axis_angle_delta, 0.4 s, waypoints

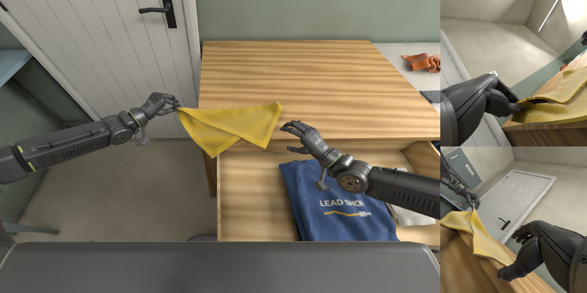R 439 -217 187, 61 51 -61, 47 39 79, 63, tips 12 1 104, 18 77 106, 3 77 105, -10 78 102, -24 79 90. L 557 149 215, 54 -61 -58, -39 43 -81, 0, tips 12 -33 105, 17 -43 106, 4 -41 106, -11 -38 102, -23 -40 92. Base. Head 0 57. Camera 122 0 636, 54 0 -84, 0 -100 0

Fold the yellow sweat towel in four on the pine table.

right position: -1.0 4.6 -4.6; rotation: 0.35 -0.47 -0.81 6.0; gripper: 6.3; thumb: 0.0 0.0 0.0; index: 0.0 0.0 0.0; ring: 0.0 0.0 0.0; little: 0.0 0.0 0.0
left position: 0.0 0.1 -0.1; rotation: 0.38 0.00 -0.93 0.7; thumb: 0.1 -1.5 -0.5; index: 0.0 1.0 -0.4; middle: 0.0 0.4 -0.2; ring: 0.0 0.0 0.0; little: 0.0 -0.1 0.0
base: 0.0 0.0 0.0
